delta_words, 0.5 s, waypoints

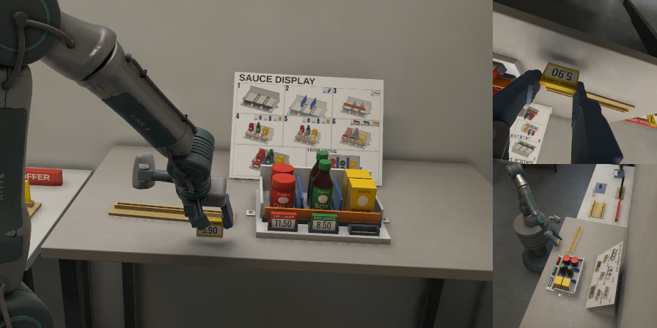R -75 525 955, 0 81 58, -100 -1 1, 55. Base. Camera 581, 2 38 92, 100 -5 0

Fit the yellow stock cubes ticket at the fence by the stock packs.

R right 172 up 65 away 24 tipaway 0 close 8 B500500500
